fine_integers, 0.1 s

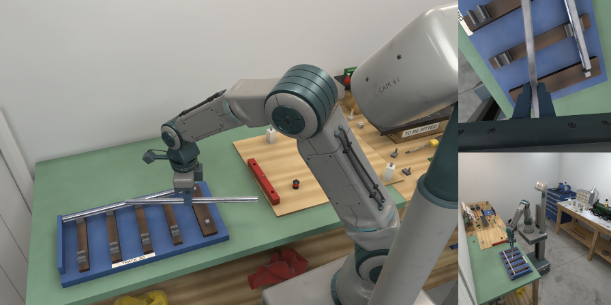R 452 296 108, 0 -1 -100, 92 -39 0, 10. Camera -251 472 846, 72 -30 -63, -40 -92 -1
45175,29637,10825,26126,17328,-95,964

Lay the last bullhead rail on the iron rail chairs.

44293,34953,10710,25189,18848,-22,0
